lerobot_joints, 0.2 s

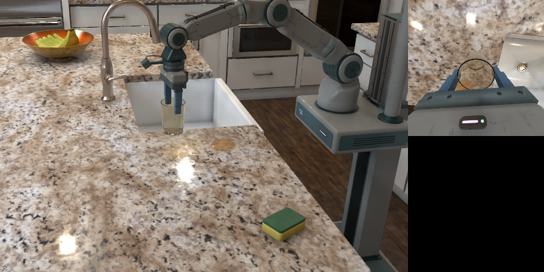R joints -9 50 5 55 -4 75 3, 714 133 389, 1 0 -100, 18 -98 0, 78. Torso joints 559. Camera 989 1643 1012, -22 -88 -43, -97 23 3
{"j1.pos": -9.0, "j2.pos": 50.2, "j3.pos": 5.4, "j4.pos": 54.6, "j5.pos": -4.2, "j6.pos": 74.6, "j7.pos": 3.2, "grip.pos": 71, "t1.pos": 559.5}

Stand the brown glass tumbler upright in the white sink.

{"j1.pos": -3.7, "j2.pos": 46.6, "j3.pos": 5.3, "j4.pos": 61.4, "j5.pos": -4.0, "j6.pos": 71.6, "j7.pos": -1.7, "grip.pos": 62, "t1.pos": 559.6}
